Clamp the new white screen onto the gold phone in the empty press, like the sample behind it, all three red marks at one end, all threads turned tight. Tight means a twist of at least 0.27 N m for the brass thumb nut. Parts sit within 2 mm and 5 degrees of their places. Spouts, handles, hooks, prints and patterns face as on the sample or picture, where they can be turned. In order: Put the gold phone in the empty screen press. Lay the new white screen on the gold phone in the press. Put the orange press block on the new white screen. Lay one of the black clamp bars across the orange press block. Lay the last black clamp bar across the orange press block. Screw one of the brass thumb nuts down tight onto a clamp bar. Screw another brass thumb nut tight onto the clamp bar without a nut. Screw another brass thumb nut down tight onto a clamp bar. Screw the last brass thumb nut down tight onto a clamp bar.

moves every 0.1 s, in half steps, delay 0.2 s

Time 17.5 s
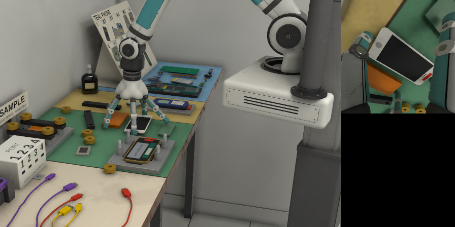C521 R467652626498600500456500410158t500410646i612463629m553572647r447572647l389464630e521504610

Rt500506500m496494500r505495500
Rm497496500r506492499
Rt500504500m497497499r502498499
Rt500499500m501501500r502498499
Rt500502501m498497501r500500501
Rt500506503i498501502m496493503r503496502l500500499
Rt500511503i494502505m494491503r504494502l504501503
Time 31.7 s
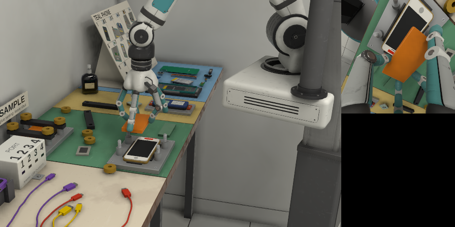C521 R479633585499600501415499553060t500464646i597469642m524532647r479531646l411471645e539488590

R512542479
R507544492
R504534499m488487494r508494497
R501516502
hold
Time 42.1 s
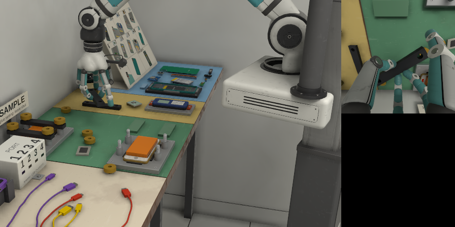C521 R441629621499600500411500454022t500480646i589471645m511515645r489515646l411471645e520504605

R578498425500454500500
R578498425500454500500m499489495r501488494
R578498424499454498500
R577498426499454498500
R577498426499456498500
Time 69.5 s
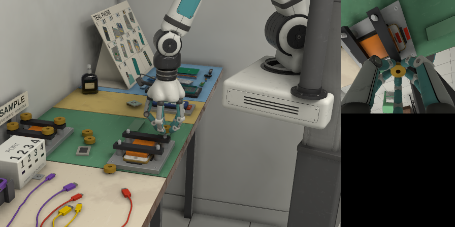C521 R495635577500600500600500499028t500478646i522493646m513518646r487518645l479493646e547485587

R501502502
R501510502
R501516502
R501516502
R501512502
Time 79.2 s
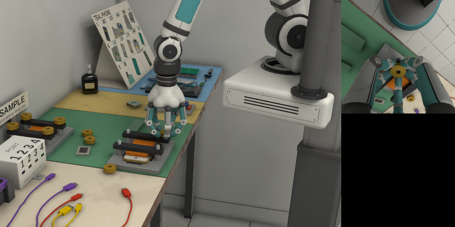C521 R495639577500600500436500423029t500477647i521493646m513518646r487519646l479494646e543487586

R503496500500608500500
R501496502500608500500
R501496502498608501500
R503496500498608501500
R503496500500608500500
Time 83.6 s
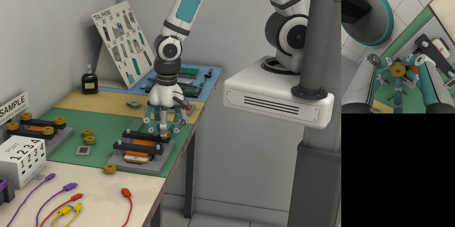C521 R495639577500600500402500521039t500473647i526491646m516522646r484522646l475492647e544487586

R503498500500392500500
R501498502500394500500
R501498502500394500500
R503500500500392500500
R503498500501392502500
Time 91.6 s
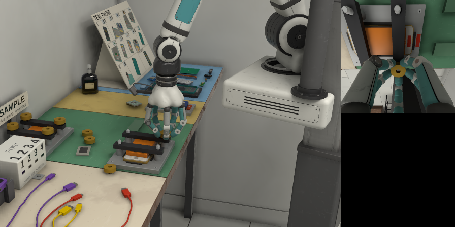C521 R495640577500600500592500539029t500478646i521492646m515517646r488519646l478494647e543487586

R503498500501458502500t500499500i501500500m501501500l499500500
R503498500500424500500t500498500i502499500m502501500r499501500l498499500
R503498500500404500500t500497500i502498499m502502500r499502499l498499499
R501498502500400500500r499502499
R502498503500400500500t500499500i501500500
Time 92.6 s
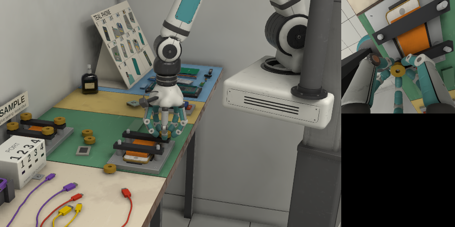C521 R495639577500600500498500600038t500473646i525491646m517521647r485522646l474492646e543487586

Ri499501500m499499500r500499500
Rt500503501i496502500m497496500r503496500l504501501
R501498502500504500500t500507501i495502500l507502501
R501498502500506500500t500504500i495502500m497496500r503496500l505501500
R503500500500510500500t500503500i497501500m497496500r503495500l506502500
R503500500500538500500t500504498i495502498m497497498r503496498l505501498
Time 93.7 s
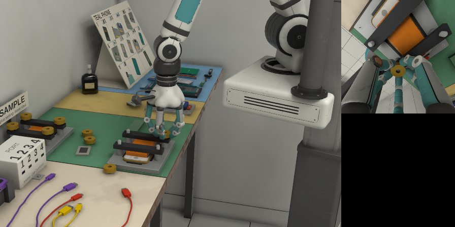C521 R495640577500600500549500587027t500479646i520490647m516515646r490519646l479498646e543487586

Rm479487487l524494488
Ri480515486r507480488l524493487
R501498502500504500500
R501498502500526500500i480516486m479488487r507480488l525492487
R501498502500552500500
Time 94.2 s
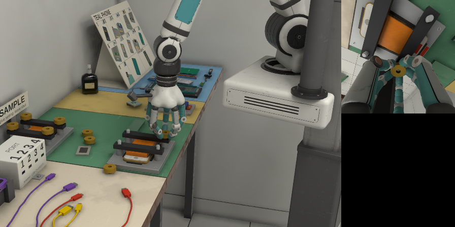C521 R495640577500600500564500577026t500479646i520490646m516515646r490518646l479498646e543487586

R501498502500546500500i481517486m478488487r507479488l525491487
R501498502500524500500m477489487r506479488l526490487
Rl526489487
hold
Rt500513493i482512489m479491489r506482490l523495488
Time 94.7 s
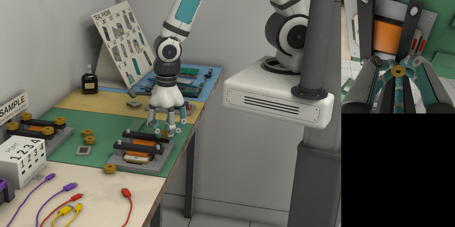C521 R495640577500600500582500557026t500479646i521493646m516515646r490518646l479498646e543487586

R501498502501498502500t500506497i493505496m492495496r502492496l509499496
R501498502501494502500t500499500i500499500m501500500r500501500l500501500
R501498502500492500500l499500500
R501498502500492500500t500499500i501500500m500501500r500501500
R501498502500490500500m500501500l500499500
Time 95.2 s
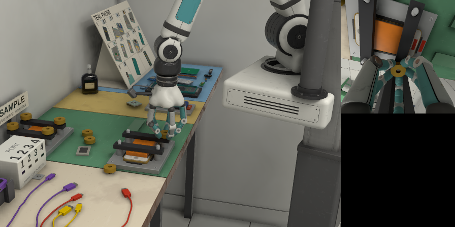C521 R495640577500600500580500561029t500477647i522492647m517515646r489520646l478498647e543487586

R501496502500488500500t500498500i502499500m501502500r499501500l499498500
R501478502500490500500t500494499i506498499m503506499r496504499l494496499
R500456500500490500500t500491500i509497500m503509500r492508499l490493499
R487452490500462500500t500489500i511497500m504511500r491509500l489493500
R472464479500426500500t500489501i511496501m505511501r491509501l489494501
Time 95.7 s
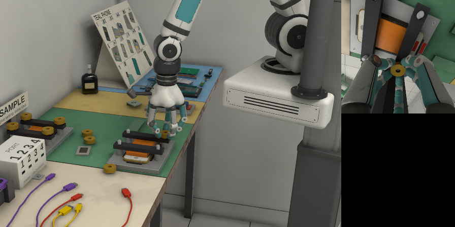C521 R495637577500600500574500568037t500473646i526492646m518519646r487522646l474496646e547485587

R460482470500402500500t500489500i511496500m506511500r492509500l490495500
R456494468500394500500t500488500i512496500m506511500r493509500l489495500
R456498468500392500500t500488500i512496500m507510500r493509500l489496500
R456498468500392500500t500488500i512496500m507510500r493510500l489496500
R457498469500392500500t500489500i512497500m507510500r492510500l489496500
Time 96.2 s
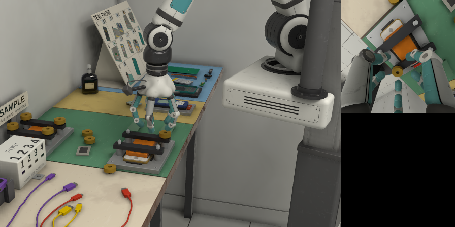C521 R486630570500600500506500600071t500456647i542486647m526535646r475535646l458487646e545486584

R457498469500392500500t500489500i512497500m507510500r492510500l488496500
R456498468500392500500t500490500i510497500m506509500r493509500l490496500
R456498468500392500500t500494500i506498500
R456498468500390500500r498503500
R458498467500390500500
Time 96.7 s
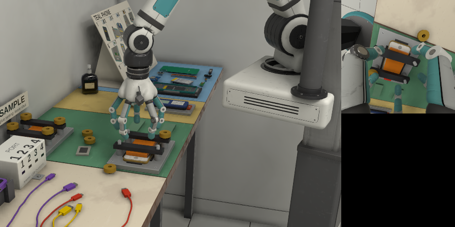C521 R474630562500600501419500559105t500439647i558481647m535549647r464549646l443481647e537491580

R458498467498392501500l499500500
R457498469498392501500
R457498469500392500500
R456498468500392500500
R456502468500392500500
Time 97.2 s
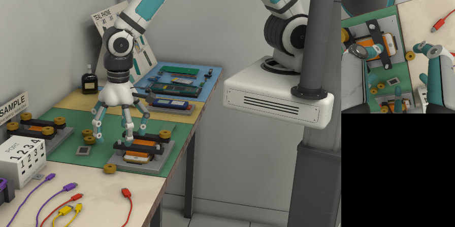C521 R461630553500600500407500463109t500438647i559481647m537551647r463551646l441481647e530497575

R459508468500394500500
R469530475498416501500
R481552484498446501500
R492560493501474502500
R499554498
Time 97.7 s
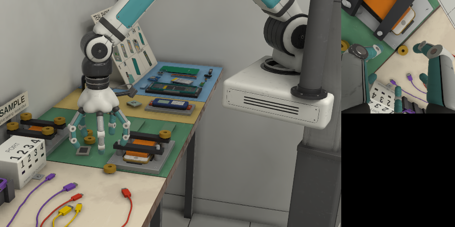C521 R451635545500600500469500405109t500438647i559481647m537551647r463551646l441481647e521505571

R503532500
R504510502498500501500
hold
hold
R501512502
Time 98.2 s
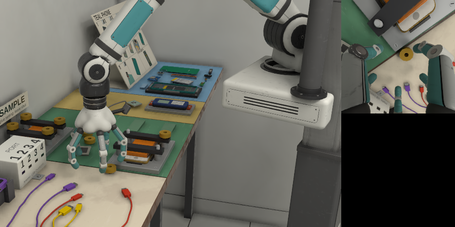C521 R450645544500600500476500403109t500438647i559481647m537551647r463551646l441481647e518510569

R503528500
R503532500
R502526499
R503514500
hold
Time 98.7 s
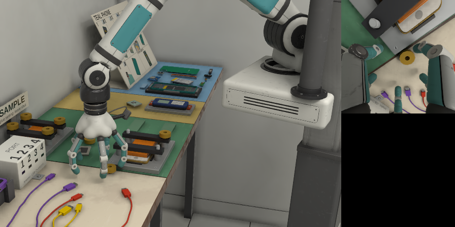C521 R450650544500600500476500403109t500438647i559481647m537551647r463551646l441481647e515513568

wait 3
Rt500503500i497501500m498497500r502497500l503501500
Rt500507500i494502500m496494500r504494500l507502500
Rt500510500i491503500m494492500r506492500l510503500
Rt500511500i489503500m493491500r507491500l511504500
Rt500511500i489503500m493490500r507490500l511504500
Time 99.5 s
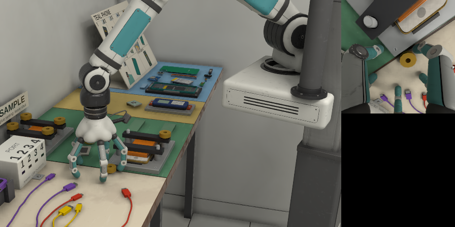C521 R450652544500600500476500403101t500442647i556482647m534547647r465547646l444482647e515514568

Rt500511500i488504500m493490500r507490500l511504500
Rt500511500i488504500m493490500r507490500l511504500
Rt500512500i488504500m493490500r507490500l512504500
Rt500512500i488504500m493490500r507491500l512504500
Rt500512500i488504500m493490500r507490500l512504500
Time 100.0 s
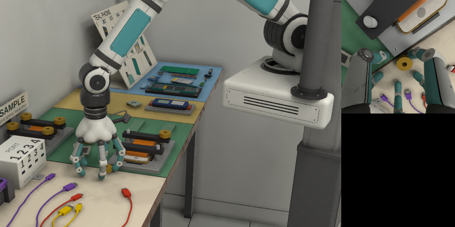C521 R450652544500600500476500403067t500459647i541487647m524534647r475534647l460487647e515514568

Rt500511500i488504499m493490500r507490500l511504500
Rt500511500i488504499m493490500r507490500l511504500
Rt500506500i493502500m497495500r503496500l506502500
Rt500505500i494502500m497495500r503496500l506501500
Rt500503498i497501498m498496498r502498498l503501498
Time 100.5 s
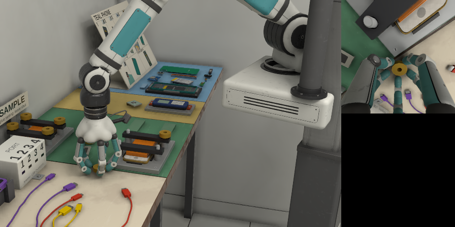C521 R450652544500600500476500403033t500476647i525492647m515520647r485520647l476493647e515514568

Rt500506496i492502495m495492495r505494496l507502496
Rt500509495i488503493m493488493r507491494l510503494
Rt500508496i490503495m494490494r505493496l507503496
Rt500506498i493502497m496492496r503496498l505502498
hold
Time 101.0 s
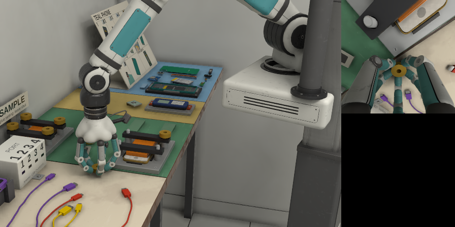C521 R450652544500600500476500403028t500478646i523493646m513519646r488517645l481493645e515514568

Rt500506497
hold
hold
R503476500
R503454500
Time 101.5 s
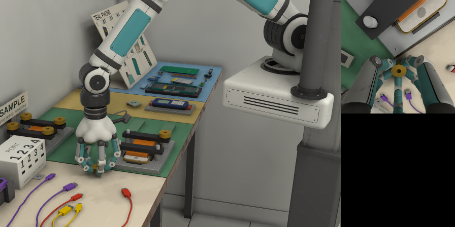C521 R450652544500600500476500403028t500478646i523493646m513519646r488517645l480493646e515514568

R503434500i492502497m497491496
R505428504500494500500
R510430513500472500500t500508497i490502496m496489495r504495498l506503497
R515442521500446500500t500509496i489503495m495488494r504494497l507503496
R521464529500422500500i488503494r504493496l508503496
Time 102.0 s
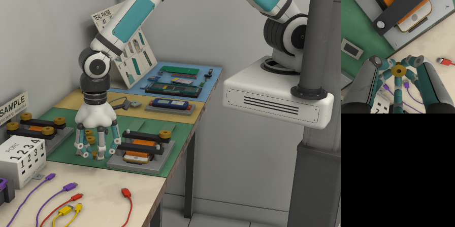C521 R450638545499600500480500402028t500477646i523493646m513519646r488517645l480493646e522505571

R525486537500408500500
R526496538502402499500
R526498538502400499500
R527498537500398500500
R527498537500398500500
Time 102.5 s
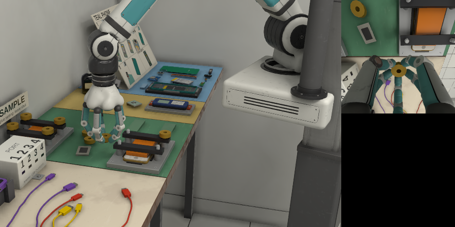C521 R456632553500600500554500416028t500478646i523493646m513519646r488517645l481494645e527499576

R527498537500400500500
R526500535500404500500
R520508527500428500500
R513518518501454502500
R507514510500478500500
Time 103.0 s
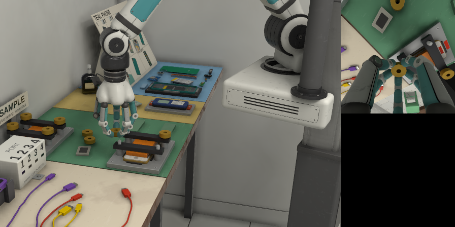C521 R462633563500600500599500490028t500478646i523493646m513519646r488517645l481494645e530495580

R504504502m495487493r504494497
R503498500
hold
hold
R503506500
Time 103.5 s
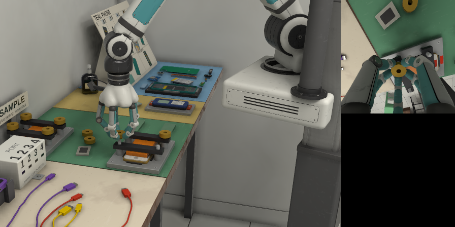C521 R463635564500600500600500504028t500478646i523493646m513518646r488517645l481493645e529496580

R503512500
R502516499
R502512499
R503506500i488504494m496487494r503494497l507503497
hold
hold
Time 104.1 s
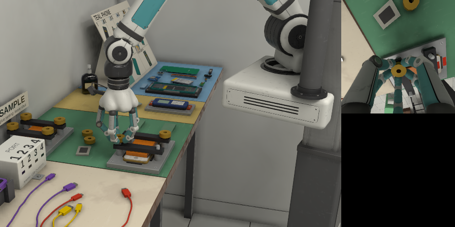C521 R463639564500600500600500504028t500478646i523493646m513518646r488517645l481494645e527498580

R501498502501544502500
R501498502500588500500
R501498502500606500500
R501498504500608500500
R502498503500610500500
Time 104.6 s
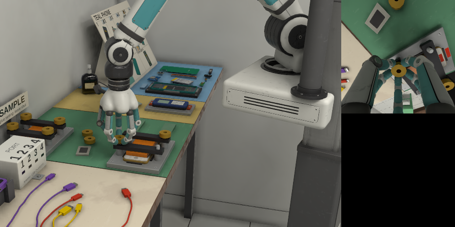C521 R463639564500600500593500464028t500478646i522493646m514518646r488517645l480494646e527498580

R502498503500610500500
R502498503500608500500
R502498503500608500500
R504498502500610500500
R504498502500610500500t500510495m495487493l507501497
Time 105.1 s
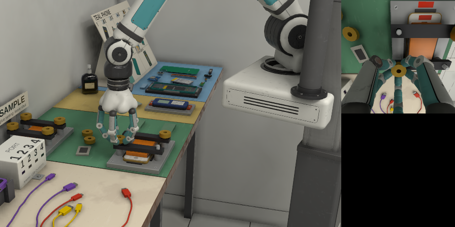C521 R463639564500600500520500402028t500478646i522493646m514518646r488517645l480494646e527498580

R505498504500608500500
R505498504500608500500
R504498502500608500500
R506498501500608500500
R506498501500608500500
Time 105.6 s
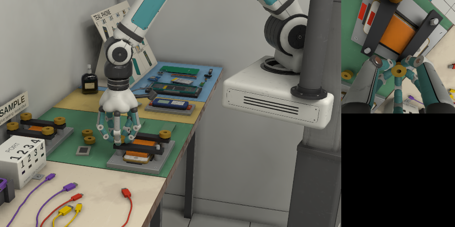C521 R463639565500600500428500431028t500478646i522493646m513519646r488517645l481494646e527498580

R506498501500610500500
R506496501498610501500
R504496499498608501500
R504498499500608500500
R504496499500608500500
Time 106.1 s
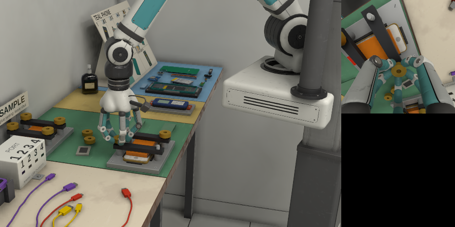C521 R463639565500600500403500524028t500478646i522493646m513519646r488517645l481494646e527498580

R504496499500610500500
R503496498498610501500
R503496498498608501500
R502496499500608500500
R502496499500608500500m496486493r502494497l506502497
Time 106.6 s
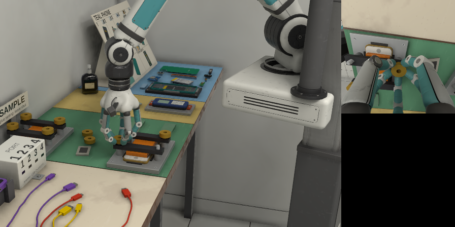C521 R464639565500600500468500595028t500478646i522493646m513519646r488517645l481494646e527498580

R502496499500610500500
R502496499501610502500
R500496500501608502500
R500496500498608501500
R501496502498582501500
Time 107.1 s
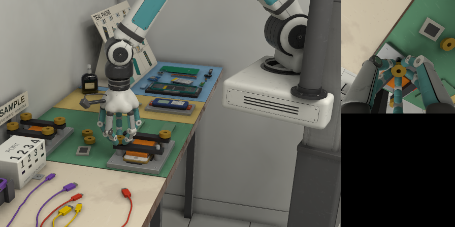C521 R464639564500600500562500578028t500478646i522493646m514518646r488517645l480494646e527498580

R501496502500538500500
hold
hold
R501496502501498502500t500507497i491503496m497490496r502496499l505501498
R501496504501496502500t500502499i497501499m499497499r501499500l501500500
